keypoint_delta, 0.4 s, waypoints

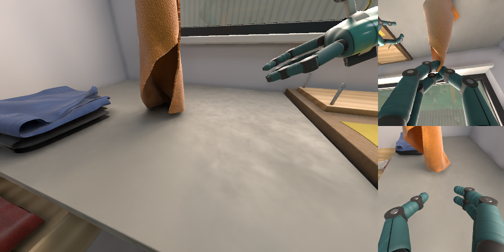R 186 45 296, -76 55 35, 40 -3 92, 50, tips 0 -34 146, 12 33 147, -12 33 147. L -58 -268 354, 23 87 44, -84 -5 54, 0, tips 0 3 145, 12 -8 148, -12 2 144. Base. Head 14 32. Camera 980, 0 52 85, 100 0 0

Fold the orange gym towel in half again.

R500504502495494496500497504t500499500i500500500m500500500 L499497499501501501501501501t500471479i500528484m500519488 B500500500 E500500
